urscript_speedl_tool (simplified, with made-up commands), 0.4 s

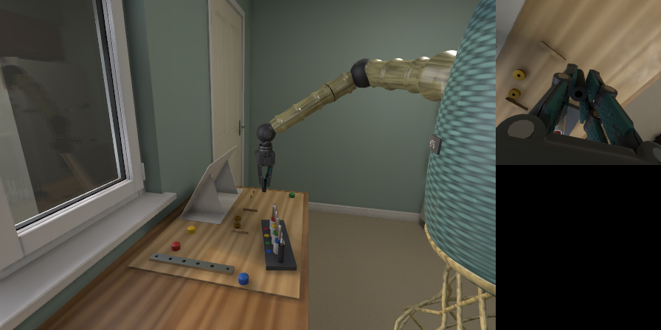R 83 403 1088, 0 100 0, 99 0 16, 15. Base. Camera 563, 0 28 96, 100 -1 0

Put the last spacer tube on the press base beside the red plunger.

speedl(in_tool([-0.239, 0.007, -0.039, 0.00, -0.01, -0.20]), a=5)
rq_move(255)
set_base([0.000, 0.000, 0.000])
